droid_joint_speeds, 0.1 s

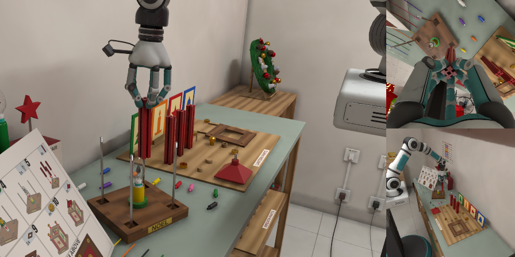R joints -20 35 94 3 50 131, 604 216 268, 2 5 -100, -38 -92 -6, 18, tips 0 -21 147, 16 -5 146, 8 12 146, -9 13 145, -16 -5 146. Torso joints 805. Base. Camera 145 988 526, 37 -87 -34, -91 -41 6

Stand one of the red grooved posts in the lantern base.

[0.00, 0.29, 0.03, 0.02, -0.31, -0.03, 0.98, 0.000, 0.000, 0.000, 0.000, 0.000, 0.000, 0.000, 0.000, 0.000, 0.000, 0.000, 0.000, 0.000, 0.000, 0.000, 0.000, 0.000, 0.000, 0.00]
